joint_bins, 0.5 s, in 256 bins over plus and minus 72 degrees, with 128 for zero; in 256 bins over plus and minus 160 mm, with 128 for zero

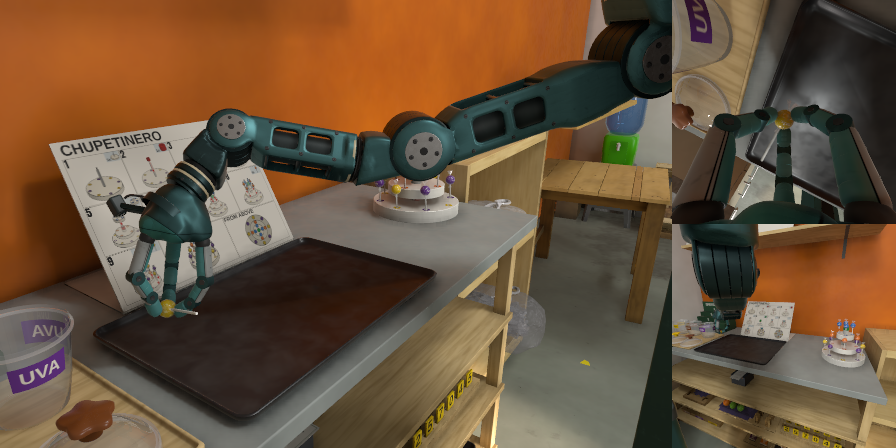R joints -63 64 37 37 -61 134, 314 642 905, -7 23 -97, 22 -95 -24, 19, tips 0 -18 153, 16 9 152, -15 8 152. Torso joints 579. Base. Camera -341 796 1237, 79 -51 -33, -55 -84 -1

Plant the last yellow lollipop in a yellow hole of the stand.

128 128 127 128 129 127 6 128 128 128 128 128 128 128 128 128 140 128 128 128
